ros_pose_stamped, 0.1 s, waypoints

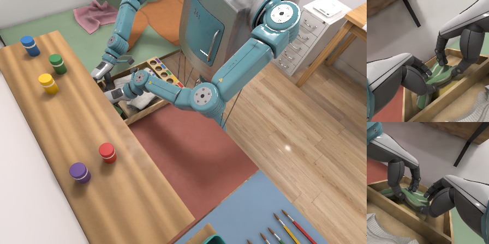R 537 -98 65, 27 43 -86, 91 17 37, 27, tips 15 26 124, 21 68 125, 4 68 125. L 540 -35 58, 25 -26 -93, -96 4 -27, 28, tips 15 -25 124, 21 -68 125, 4 -69 125. Base. Camera 639 549 866, -36 -38 -85, -84 53 11
right_pose: {position: {x: 0.5374, y: -0.0981, z: 0.0647}, orientation: {x: -0.591, y: -0.763, z: -0.261, w: 0.026}}
right_gripper: {position: 0.0268}
right_thumb: {thumb_x: 0.0152, thumb_y: 0.0260, thumb_z: 0.1242}
right_index: {index_x: 0.0209, index_y: 0.0678, index_z: 0.1254}
right_middle: {middle_x: 0.0041, middle_y: 0.0677, middle_z: 0.1252}
left_pose: {position: {x: 0.5399, y: -0.0347, z: 0.0581}, orientation: {x: -0.667, y: 0.723, z: -0.182, w: 0.003}}
left_gripper: {position: 0.0283}
left_thumb: {thumb_x: 0.0154, thumb_y: -0.0253, thumb_z: 0.1243}
left_index: {index_x: 0.0211, index_y: -0.0684, index_z: 0.1254}
left_middle: {middle_x: 0.0040, middle_y: -0.0688, middle_z: 0.1251}
base: {forward: 0.0000, left: 0.0000, turn_left: 0.000}

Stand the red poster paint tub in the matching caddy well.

right_pose: {position: {x: 0.5316, y: -0.1031, z: 0.1070}, orientation: {x: -0.589, y: -0.763, z: -0.265, w: 0.023}}
right_gripper: {position: 0.0274}
right_thumb: {thumb_x: 0.0152, thumb_y: 0.0262, thumb_z: 0.1242}
right_index: {index_x: 0.0209, index_y: 0.0679, index_z: 0.1252}
right_middle: {middle_x: 0.0043, middle_y: 0.0684, middle_z: 0.1255}
left_pose: {position: {x: 0.5291, y: -0.0266, z: 0.1011}, orientation: {x: -0.666, y: 0.723, z: -0.182, w: 0.003}}
left_gripper: {position: 0.0280}
left_thumb: {thumb_x: 0.0153, thumb_y: -0.0255, thumb_z: 0.1243}
left_index: {index_x: 0.0212, index_y: -0.0693, index_z: 0.1251}
left_middle: {middle_x: 0.0040, middle_y: -0.0694, middle_z: 0.1249}
base: {forward: -0.0001, left: -0.0001, turn_left: 0.000}
